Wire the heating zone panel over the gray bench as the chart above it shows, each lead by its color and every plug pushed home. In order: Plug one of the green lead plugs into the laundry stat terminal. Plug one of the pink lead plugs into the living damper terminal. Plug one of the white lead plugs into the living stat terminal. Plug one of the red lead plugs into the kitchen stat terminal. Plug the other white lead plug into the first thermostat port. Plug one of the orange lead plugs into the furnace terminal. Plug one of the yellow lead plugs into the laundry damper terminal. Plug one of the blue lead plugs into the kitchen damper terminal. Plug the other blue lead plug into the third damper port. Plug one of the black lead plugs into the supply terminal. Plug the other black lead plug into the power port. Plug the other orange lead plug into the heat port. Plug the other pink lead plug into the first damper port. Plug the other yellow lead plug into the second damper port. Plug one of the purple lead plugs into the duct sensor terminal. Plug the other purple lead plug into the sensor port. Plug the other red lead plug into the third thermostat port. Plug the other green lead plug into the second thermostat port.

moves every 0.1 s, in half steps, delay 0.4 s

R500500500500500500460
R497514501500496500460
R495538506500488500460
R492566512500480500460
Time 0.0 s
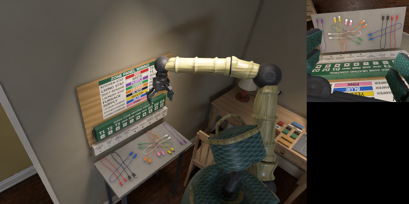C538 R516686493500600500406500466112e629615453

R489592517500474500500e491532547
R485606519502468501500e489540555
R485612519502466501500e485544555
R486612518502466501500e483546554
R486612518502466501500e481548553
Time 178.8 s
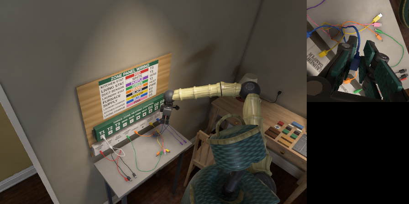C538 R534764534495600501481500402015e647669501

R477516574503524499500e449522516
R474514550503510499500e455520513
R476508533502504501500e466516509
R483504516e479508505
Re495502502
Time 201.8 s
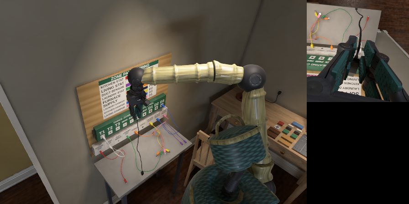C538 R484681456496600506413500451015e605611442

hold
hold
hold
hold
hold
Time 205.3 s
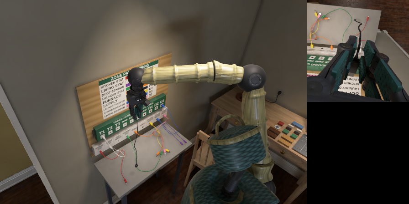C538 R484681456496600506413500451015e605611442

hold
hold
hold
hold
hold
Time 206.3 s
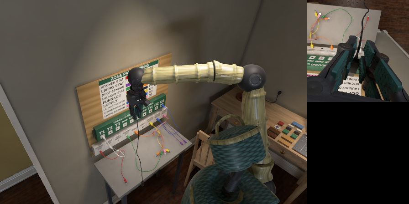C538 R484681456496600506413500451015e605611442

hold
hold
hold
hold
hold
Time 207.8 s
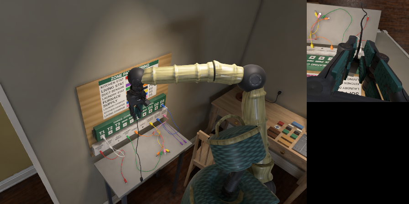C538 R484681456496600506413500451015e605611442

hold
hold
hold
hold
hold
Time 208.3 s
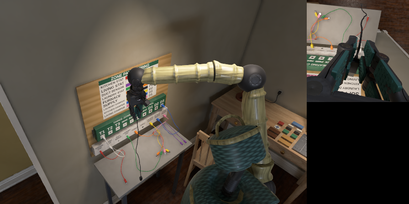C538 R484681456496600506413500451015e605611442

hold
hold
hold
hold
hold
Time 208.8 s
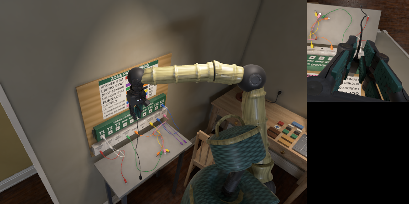C538 R484681456496600506413500451015e605611442

hold
hold
hold
hold
hold
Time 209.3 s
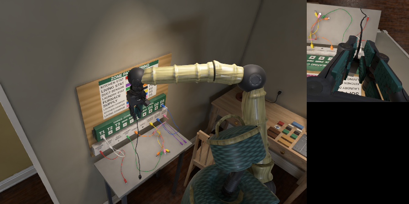C538 R484681456496600506413500451015e605611442

hold
R523500499
R547500500
R562500510
R560500522e553498514
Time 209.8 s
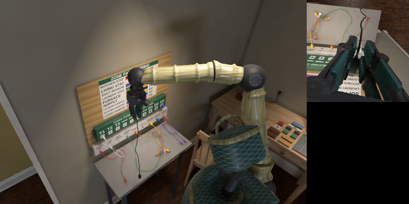C538 R484681456496600506413500451015e605611442

R544504541e542506524
R527508557e522512527
R511510569e504516531
R501512577e491520534
R493516578e484522535
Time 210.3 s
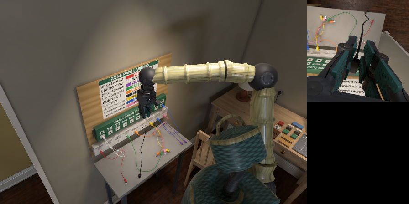C538 R497681459496600506413499451015e617610443

R492522572e485522533
R498526560e491518529
R508530545e501514523
R519536528e513510518
R524540515e518508514
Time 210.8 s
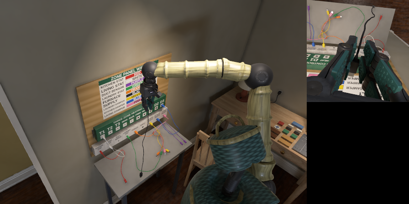C538 R498685479496600505413500451015e618615452

R517536507e511506510
R504528505e501504507
R498524504e495504506
R498524504e494506508
R498524512e494510511
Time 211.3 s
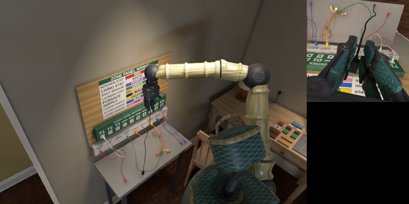C538 R502695488496600506413500451015e620619458

R498524526500502500500e492514516
R492534550e485522528
R489546573e479532541
R488558588500496500500e475542548
R488568593502494501500e473550551
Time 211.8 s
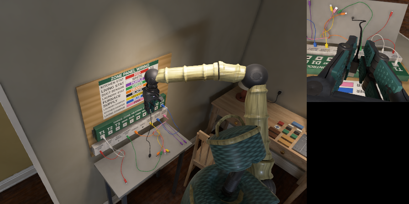C538 R502702491496600506413500451015e619620460

R493582582502494501500e478552552
R502594566503492499500e487548547
R511602544503490499500e496544543
R520608526502490501500e504540536
R526614516502492501500e508538533
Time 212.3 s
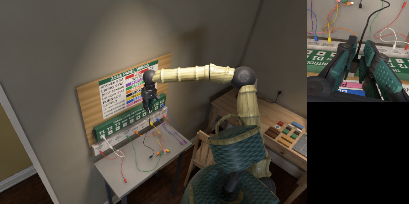C538 R499717512496600505414500449015e613630472

R528614510502492501500e506536532
R528614508500492500500e503538533
R528614508500492500500e501542532
R524614510500492500500e497546532
R519614515500492500500e490550533
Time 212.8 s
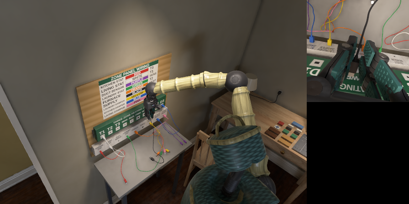C538 R503746522496600506419500442015e612643483

R506612523502494501500e476558533
R491608529502496501500e467566533
R477588535
R472562537500498500500
R472536533
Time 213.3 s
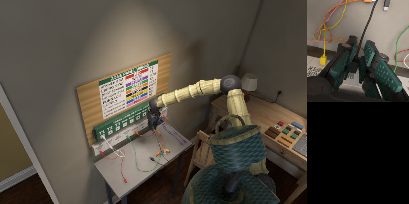C538 R510778525496600505423500436015e611655493

R475516527502500501500
R485504517
hold
hold
hold
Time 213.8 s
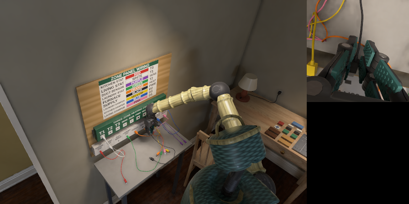C538 R504796535496600504425500434015e601671500

hold
R494500503
R490500511
R489500512
R490500511e497512505
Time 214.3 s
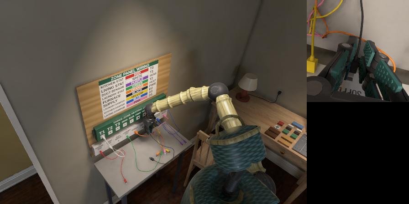C538 R502797536496600505425500434015e600673500

R493498510
R494498508
R495498506
hold
hold
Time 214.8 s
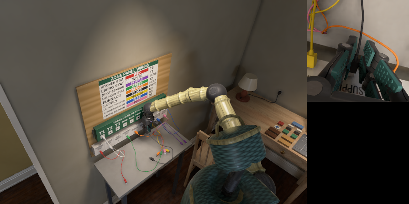C538 R500797539496600505425500434015e598675500

hold
R495500504504500502500
R491500509504500505500
R490500511504500505500
R490500511504500505500
R490498511
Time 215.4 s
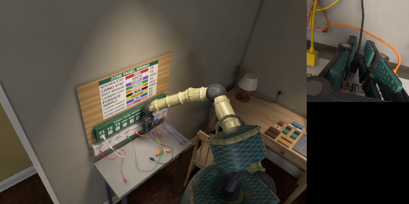C538 R499797539496600505425500434015e598676501

R494498508
hold
R493498510
hold
hold
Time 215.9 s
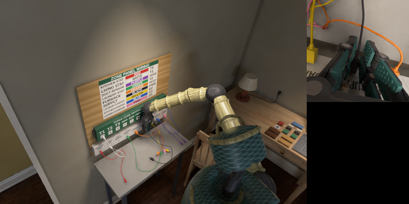C538 R498797540494600507425500434015e597676501

R496498503504500502510
R500500500504500502513
R502500496
R505496496
R509480491
R514468482502500501526
R518462469500498500500
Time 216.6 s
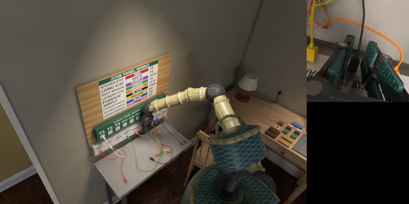C538 R498797541494600507425500434028e597676500

R526464455e533462488
R533472436498496499500e537456485
R542484416498494499500e535448480
R542502402498490499500e523454478
R536520397497488496500e509468482
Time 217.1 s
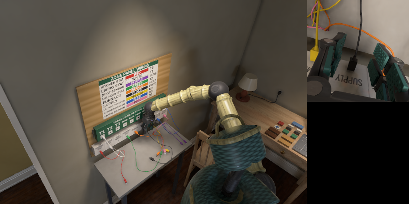C538 R501791537493599508425500434054e600669498

R527540401497486496500e493484487
R519554406497486496500e478494491
R517564414497486496500
R513568428496488498500
R507572447498490499500
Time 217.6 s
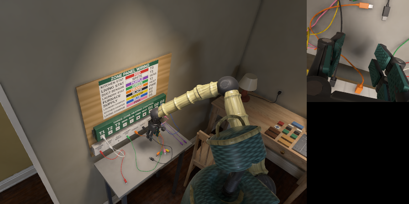C538 R511790514494600507430501429054e607657493

R503570468498494499500e456530506
R498558483e468534510
R498544495e476528508
R498522499
hold
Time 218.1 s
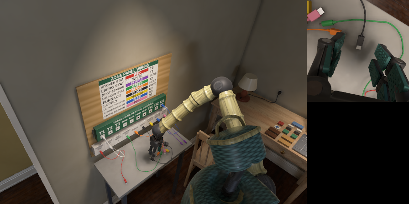C538 R516807493495600505439501421054e597658491

hold
hold
R500500500500498500468
R500504500
R502508501500498500500
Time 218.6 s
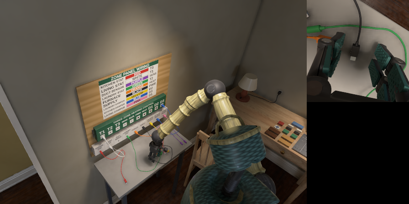C538 R515817491495600504440500420054e591664492

R502510501499498497500
R502512501499498497500
R502512501498498499500
R502510501498496499500
R502510501
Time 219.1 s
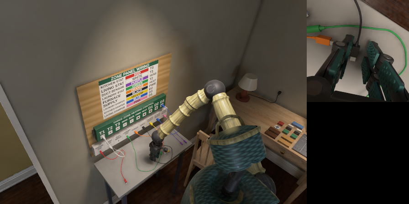C538 R516818491495600504441500420022e591664493

R500510500
R500510500
R500510500
R501512498
R501512498
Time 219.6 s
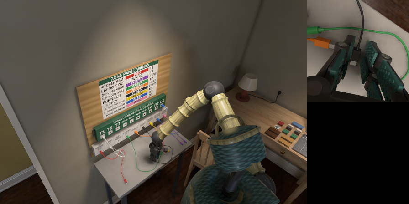C538 R516821491497600503443500418022e591667494

R500510500
R500510500e499512506
R500510500
R500510500
R498510499
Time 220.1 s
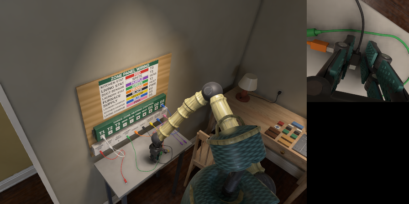C538 R516824491497600503443500418022e589669494

R498510499
R500500500
hold
hold
hold
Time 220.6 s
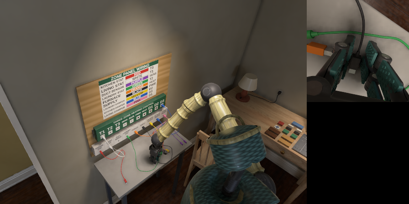C538 R516826491497600503443500418022e588671495

hold
hold
R500500500500500500478
hold
hold
hold
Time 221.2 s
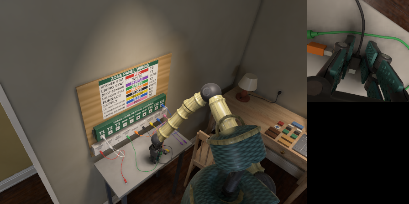C538 R516826491497600503443500418022e588671495

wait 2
R500476500
R503450499
R514428498500504500500e546452490
R526416498500508500500e560444488
R534406500498510499500e571438485
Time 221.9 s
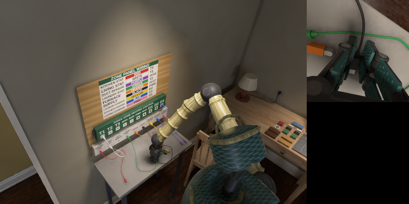C538 R516827491497600502443500418015e588671495

R538404501498510499500e575438481
R533400506498512499500e578442480
R528398512498512499500e576450479
R521398520499512497500e572456479
R513400527499512497500e564466481
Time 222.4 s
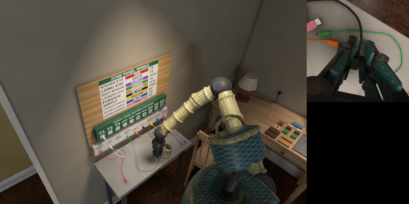C538 R521807491496600503439500421015e600657492

R504400536498512499500e555470481
R495406540498510499500e541476483
R471416548500510500500e514488491
R446430556500508500500e482502500
R420458558e447518511
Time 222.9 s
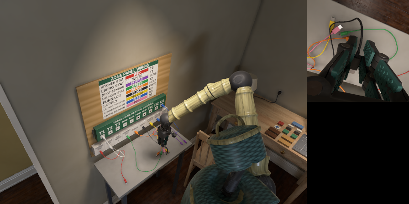C538 R528779496497600503430500428015e620643485

R403484560501502498500e423534518
R400504563e412544522
R405516566e416550524
R424524560e430550522
R445528555e445548519
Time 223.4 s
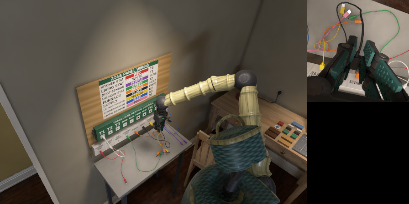C538 R518759509497600502425500434015e621642484

R462522543
R473514531
R485506517
hold
hold
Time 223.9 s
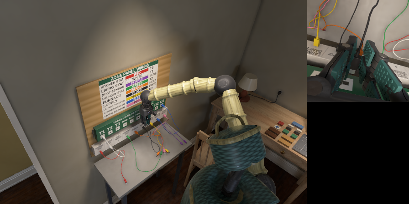C538 R495763526499600502425500434015e601655490

hold
hold
hold
R497500505499502502500
R494500512
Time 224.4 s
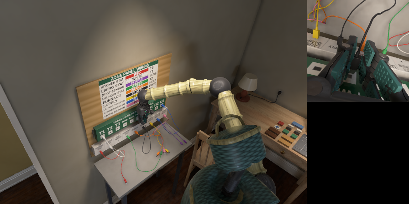C538 R491764530498600503425501434015e597658491

R493502514
R490502511502500501500
R492500507
R492498507
hold
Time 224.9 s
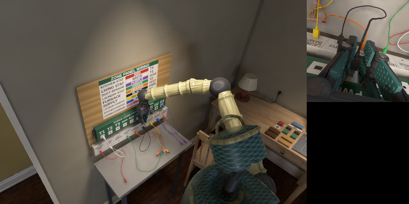C538 R491764531497600503424500435015e596659492

hold
hold
hold
R499500502
R495500506
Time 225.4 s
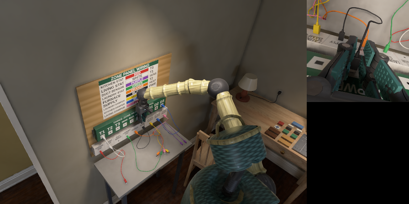C538 R489765534497600503424500435015e594661492

R493500510502500501500
R492500512
R492500512
R493500510503502504500
R495500506
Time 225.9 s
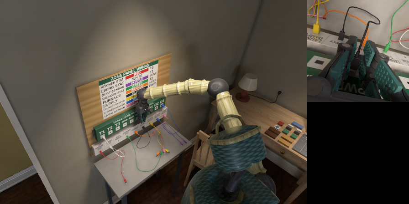C538 R489765534497600503424500435015e594661492

R494500508
hold
hold
hold
R498500504502500501510
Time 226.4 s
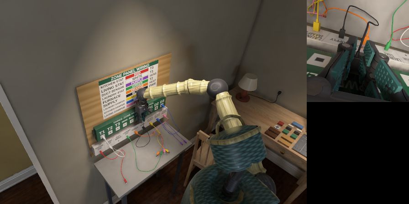C538 R488765535496600504424499435015e594662492

R500500500502500501513
R503500495
R503496495
R507480490
R515470483500498500526
R530472473500486500500
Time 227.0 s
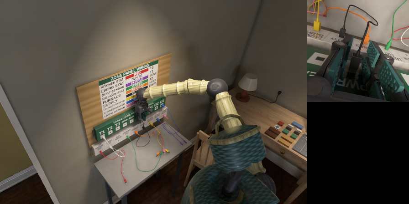C538 R488765535496600504424500435028e594661492

R544484462500474500500e555478502
R563506452500456500500e573486511
R579524444501440498500e585494515
R581538440499432497500e586508520
R578548441499426497500e582522525
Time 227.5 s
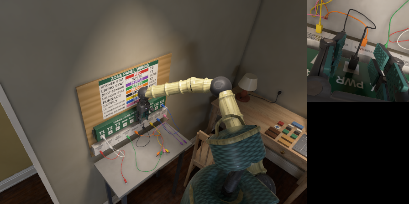C538 R492760531496600504427500431054e599656490

R563560456499422497500e566538530
R550570469499420497500e548552534
R538576479499420497500e533560535
R532580485499420497500e525564533
R529582488498422499500e519566533
